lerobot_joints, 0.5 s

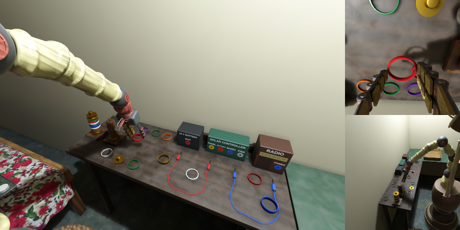R joints -30 -1 32 101 -1 29 3, 529 287 98, 29 15 -95, -47 88 0, 58. Torso joints 59. Camera 197 -314 630, 60 60 -53, 70 -71 -1
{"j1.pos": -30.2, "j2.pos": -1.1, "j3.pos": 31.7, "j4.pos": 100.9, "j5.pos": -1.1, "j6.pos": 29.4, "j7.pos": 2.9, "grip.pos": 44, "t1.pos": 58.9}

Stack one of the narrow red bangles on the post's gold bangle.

{"j1.pos": -39.6, "j2.pos": -1.0, "j3.pos": 26.5, "j4.pos": 95.8, "j5.pos": -1.0, "j6.pos": 39.6, "j7.pos": 3.1, "grip.pos": 42, "t1.pos": 58.9}
